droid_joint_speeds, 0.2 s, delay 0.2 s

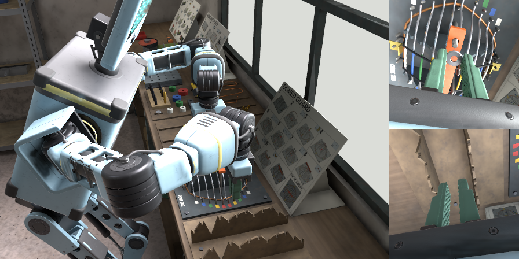R joints 139 49 -106 107 104 -87 39, 485 -245 196, 0 0 -100, -30 95 0, 13. L joints 118 36 -87 122 94 -93 14, 399 120 144, -1 1 -100, 95 31 -1, 20. Torso joints 404. Base. Camera 464 -1029 868, -8 85 -52, 100 7 -4

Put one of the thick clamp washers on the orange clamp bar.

[0.00, 0.00, 0.00, 0.00, 0.00, 0.00, 0.00, 0.88, -0.03, 0.11, -0.01, 0.09, -0.04, 0.01, -0.02, 1.00, 0.000, 0.000, 0.000, 0.00]
